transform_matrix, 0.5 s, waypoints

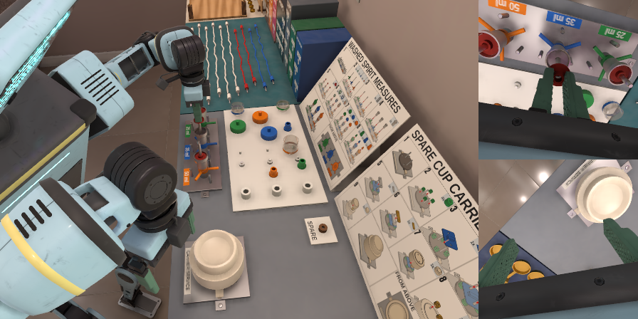R 497 -22 237, 0 0 -100, 0 100 0, 110. L 281 434 148, -1 0 -100, -49 87 0, 14. Base. Camera 737 -219 755, -31 63 -71, 91 41 -4
right matrix: -1.000 0.000 0.001 0.497 0.000 1.000 0.000 -0.022 -0.001 0.000 -1.000 0.237; gripper: 0.110
left matrix: -0.870 -0.493 -0.007 0.281 -0.493 0.870 0.001 0.434 0.005 0.004 -1.000 0.148; gripper: 0.014
base: 0.000 0.000 0.000

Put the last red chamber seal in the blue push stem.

right matrix: -1.000 0.000 0.000 0.498 0.000 1.000 -0.003 -0.021 0.000 -0.003 -1.000 0.237
left matrix: -0.870 -0.493 -0.006 0.281 -0.493 0.870 0.001 0.434 0.005 0.004 -1.000 0.108; gripper: 0.009
base: 0.000 0.000 0.001
